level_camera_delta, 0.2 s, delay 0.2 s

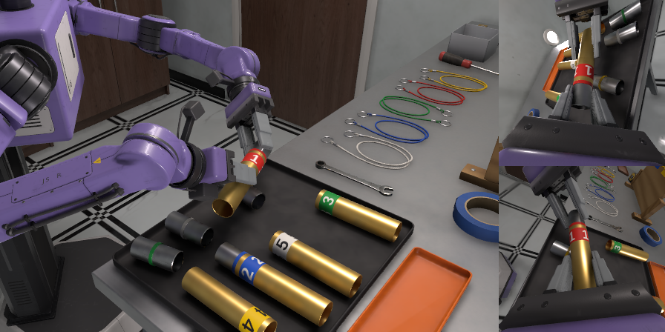R -20 463 647, 56 59 58, 82 -46 -34, 38. L 15 463 743, 19 44 -88, -59 77 26, 35. Camera 553, 0 56 83, 100 0 0

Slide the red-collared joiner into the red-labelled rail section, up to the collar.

R500499502500500500463 L498499498499500500517
